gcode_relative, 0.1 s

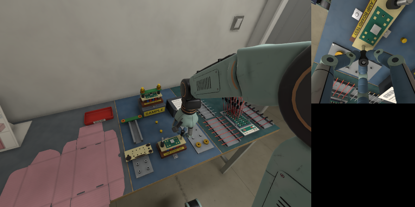R 349 -60 114, 0 0 -100, 100 2 0, 13, tips 0 -14 146, 13 7 146, -13 7 147. Base. Camera 61 181 611, 70 -26 -66, -34 -94 0

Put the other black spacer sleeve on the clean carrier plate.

G91 G1 X0.4 Y-0.4 Z0.0 A0.0 B0.0 C0.0 S0.0
